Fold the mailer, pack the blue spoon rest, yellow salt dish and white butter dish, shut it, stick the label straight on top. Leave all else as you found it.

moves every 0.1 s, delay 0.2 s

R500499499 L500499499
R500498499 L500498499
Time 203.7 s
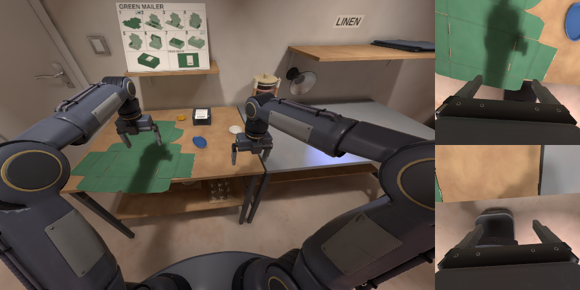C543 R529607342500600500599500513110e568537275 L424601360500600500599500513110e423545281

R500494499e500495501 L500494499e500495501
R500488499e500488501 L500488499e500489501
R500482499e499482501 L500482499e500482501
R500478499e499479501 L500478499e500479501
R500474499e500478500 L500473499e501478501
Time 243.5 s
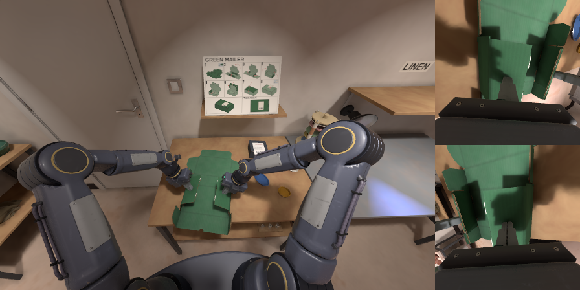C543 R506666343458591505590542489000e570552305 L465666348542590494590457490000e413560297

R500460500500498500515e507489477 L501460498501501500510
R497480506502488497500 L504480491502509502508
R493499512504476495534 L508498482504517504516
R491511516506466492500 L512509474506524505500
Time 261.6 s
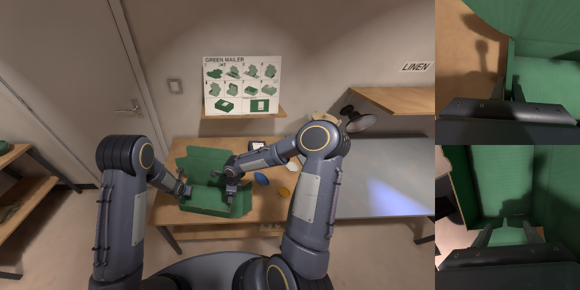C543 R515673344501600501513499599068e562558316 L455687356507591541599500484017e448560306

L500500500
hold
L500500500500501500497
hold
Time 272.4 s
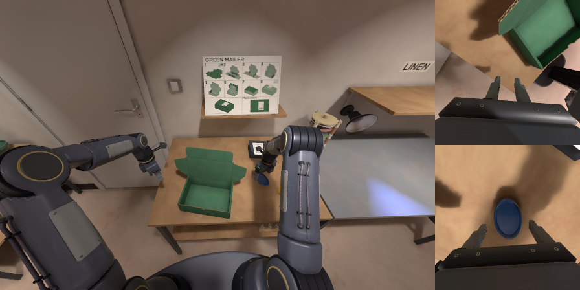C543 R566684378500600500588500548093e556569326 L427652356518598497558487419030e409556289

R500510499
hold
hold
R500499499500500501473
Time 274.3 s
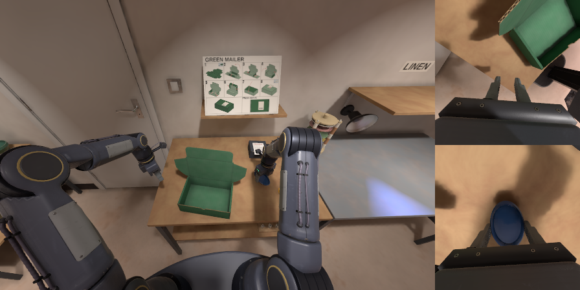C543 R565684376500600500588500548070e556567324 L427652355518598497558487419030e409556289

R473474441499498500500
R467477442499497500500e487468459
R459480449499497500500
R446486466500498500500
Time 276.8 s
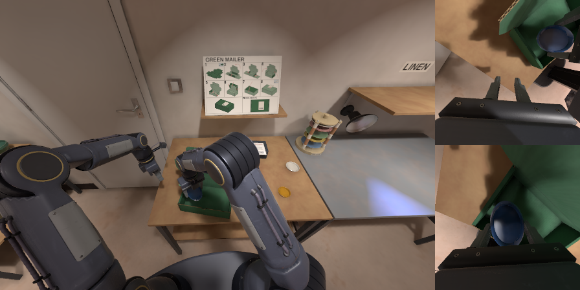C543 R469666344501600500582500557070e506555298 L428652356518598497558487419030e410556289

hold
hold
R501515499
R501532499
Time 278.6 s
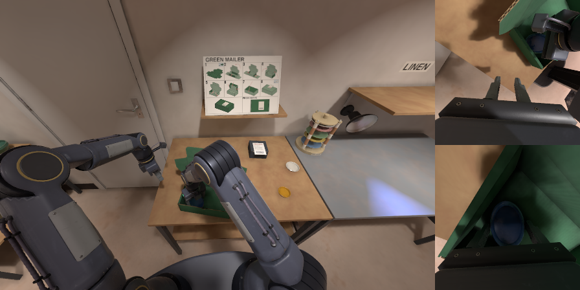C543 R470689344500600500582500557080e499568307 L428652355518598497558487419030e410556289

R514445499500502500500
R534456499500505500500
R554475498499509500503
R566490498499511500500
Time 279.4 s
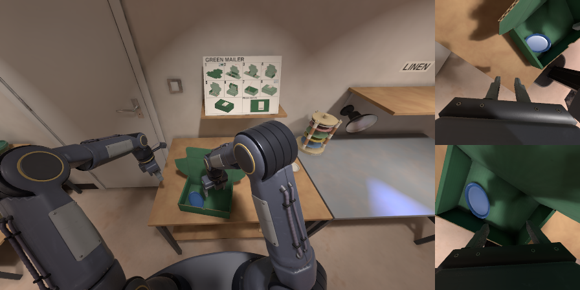C543 R499665343499600500590501543083e520547298 L427652356518598497558487419030e409556289

R569500498500511500500
R568501500500511499503e530497501
R568502503500511499504e528500504
R565505507500512500500
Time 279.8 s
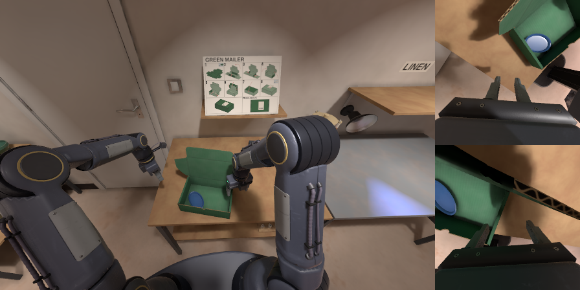C543 R527665343499600500596501528083e535543298 L427652356518598497558487419030e409556289

R564507510500512500500
R566509514500513499500
R566509515500513499500
R564509515500513500500
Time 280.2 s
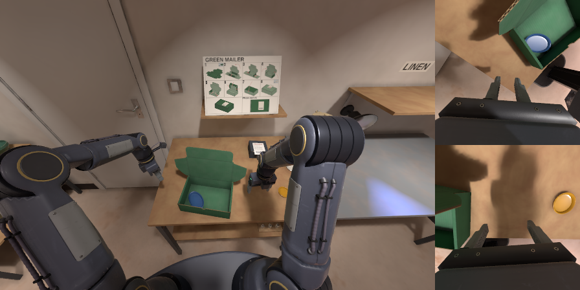C543 R553667346499600500599501511087e548544300 L427652356518598497558487419030e409556289

R564510514500513500503
R561513514501512499500
R553516512501510499500
R538521509500507500500
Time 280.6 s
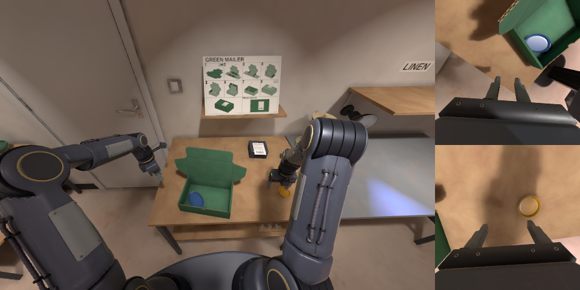C543 R580672352499600499600501493087e559550307 L427652356518598497558487419030e409556289

R521524504500504500500
R507517501
hold
hold
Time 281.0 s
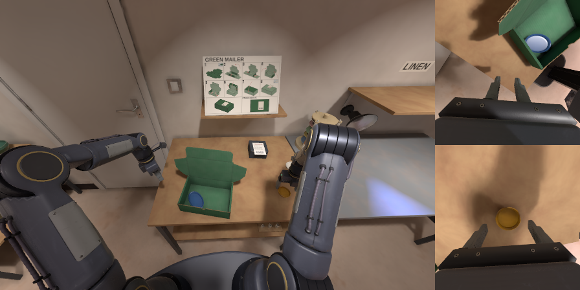C543 R593681356500600499599500484090e568560315 L427652355517598497558487419030e409556289

hold
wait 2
R499499499
R498499499
hold
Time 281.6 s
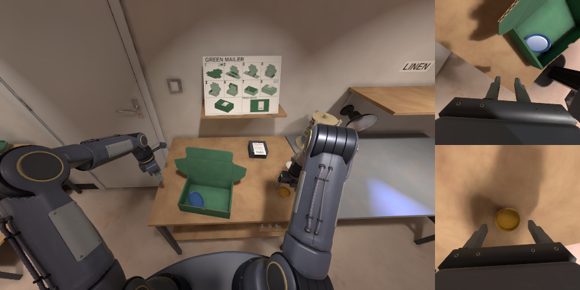C543 R593681356500600500599500484090e568560315 L427652355518598497558487419030e409556289

hold
hold
R500509500
R500520500
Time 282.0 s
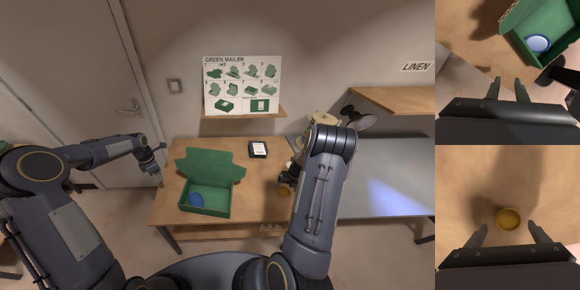C543 R593681356500600500599500484090e567560315 L427652355518598497558487419030e409556289

R500524500
R500519500
R500510499
hold
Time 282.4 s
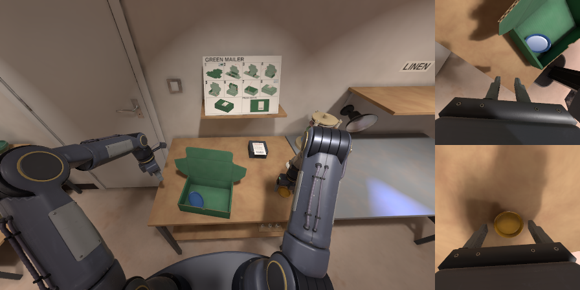C543 R593689356500600500599500484090e569566319 L427652355518598497558487419030e409556289

hold
R500499499500501500473
hold
hold
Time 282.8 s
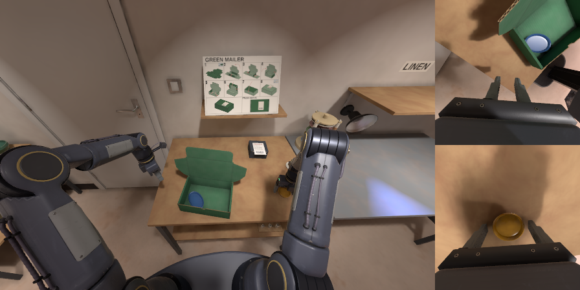C543 R593690356500600500599500484090e569566320 L427652355518598497558487419030e409556289

hold
hold
hold
hold
hold
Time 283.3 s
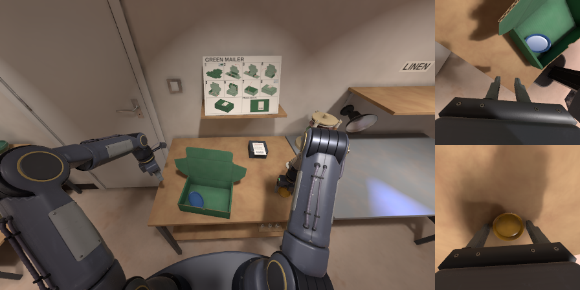C543 R593690356500600500599500483074e569566320 L427652355518598497558487419030e409556289

hold
R500499499500500500494
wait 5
R496483499e491489495
R489468497
R472461493
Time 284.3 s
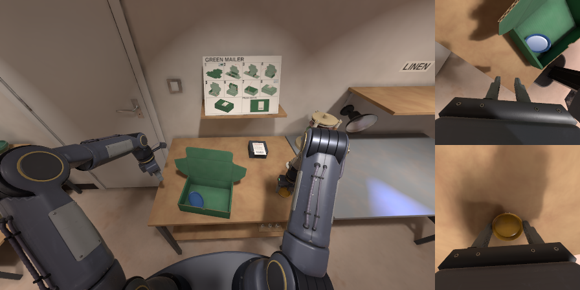C543 R592689356500600499599500483067e568565319 L427652355517598497558487419030e409556289

R455467488
R443474486
R438480484
R437484484
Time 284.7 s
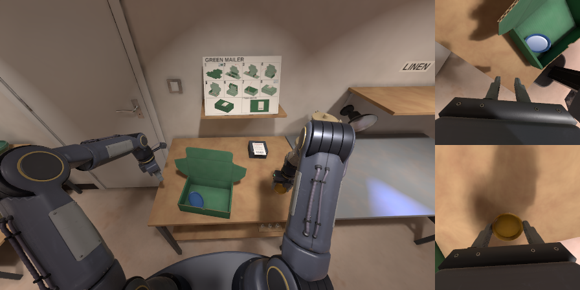C543 R576675352500600500599500483067e557553310 L427652355517598497558487419030e409556289

R437484484
R436484484
R437485484e464489478
R436487485e463492480
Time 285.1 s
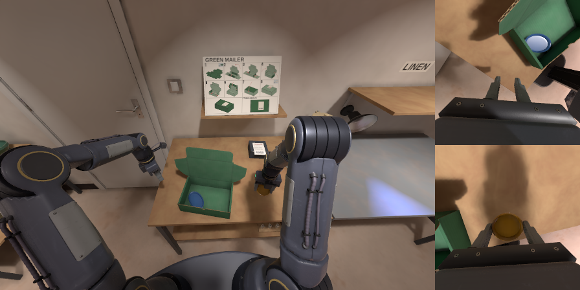C543 R551669346500600500599500483067e544545302 L427652356518598497558487419030e409556289

R436490486
R435493487
R435496487
R438497489
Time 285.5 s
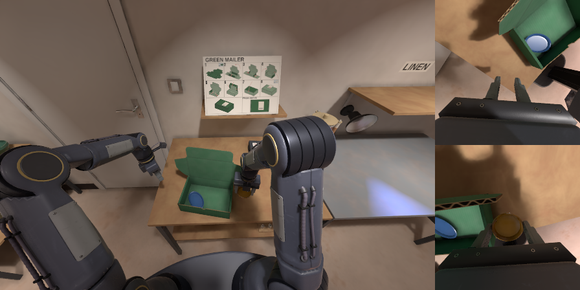C543 R528665341500600500599500483067e533543296 L427652356518598497558487419030e409556289

R442499489
R454504491
R468508494
R485506497
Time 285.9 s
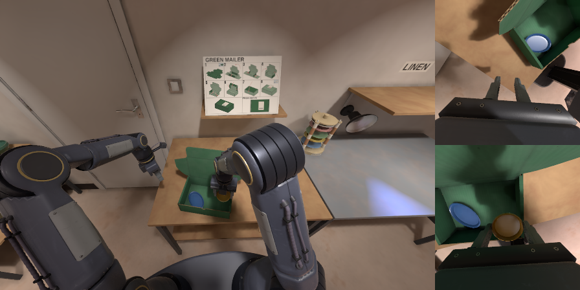C543 R501665336501600500599499483067e516545290 L428652356518598497558487419030e410556289

hold
hold
hold
hold
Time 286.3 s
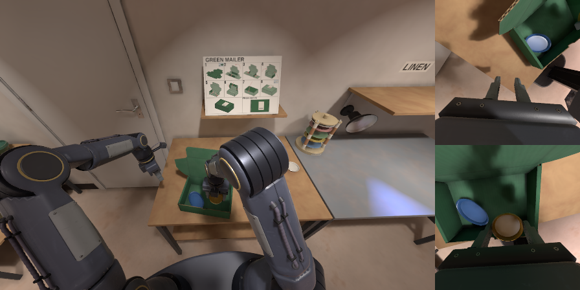C543 R497666336500600500599500483067e513546290 L428652356518598497558487419030e409556289

hold
hold
R502500500
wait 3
R502515499500499500500
R502532499
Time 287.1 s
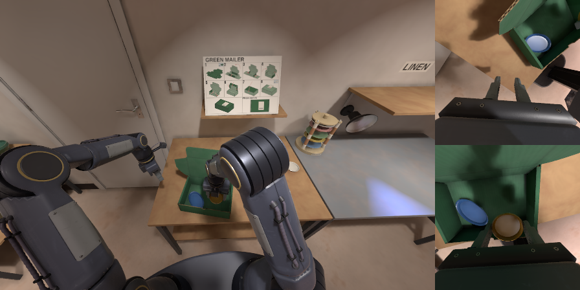C543 R498666336500600500599500483067e514546290 L427652356518598497558487419030e409556289

R502544500
R501544500
R501537499
R501528499501500500510
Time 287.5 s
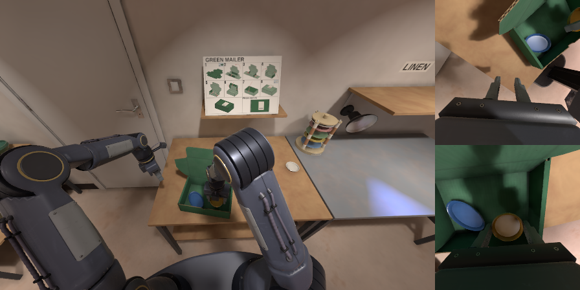C543 R498680336500600499599499484067e509554300 L427652356518598497558487419030e409556289

R501514499
hold
hold
hold
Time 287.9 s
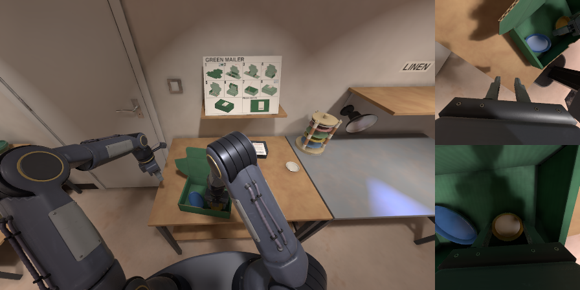C543 R498690336501600500599499484072e506559305 L428652355518598497558487419030e410556289

hold
R501482500
R502463500
R507446500e517468467
